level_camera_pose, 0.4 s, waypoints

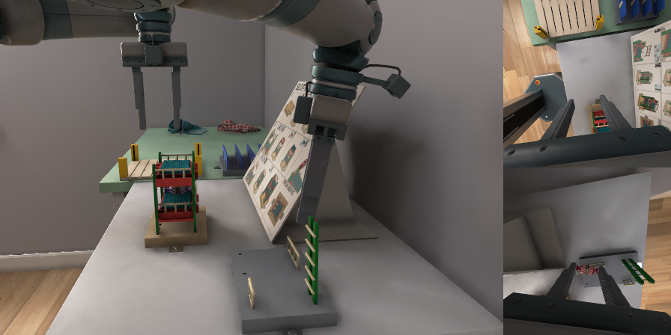R 80 193 545, -17 98 3, -16 0 -99, 54. L -197 103 840, 0 100 0, 99 0 13, 60. Base. Camera 1085, 0 23 97, 100 0 0
R520548386483598503484500401054 L451526460500600500599500513060 B500500500

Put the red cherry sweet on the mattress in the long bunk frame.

R507540393483598497521501402052 L441525483500600500599500513060
